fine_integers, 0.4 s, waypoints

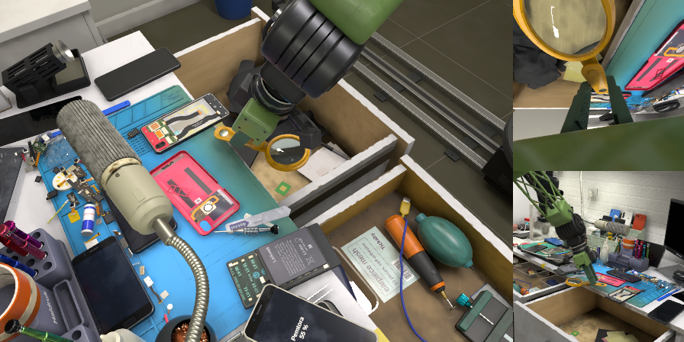R 1089 -308 122, 24 -40 -88, 84 54 -2, 28. Camera 1267 61 610, -27 -50 -83, -84 54 -5
108911,-30755,12170,12931,23739,-3448,2770

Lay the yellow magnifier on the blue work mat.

110836,-30101,12604,8158,25941,-2223,1824
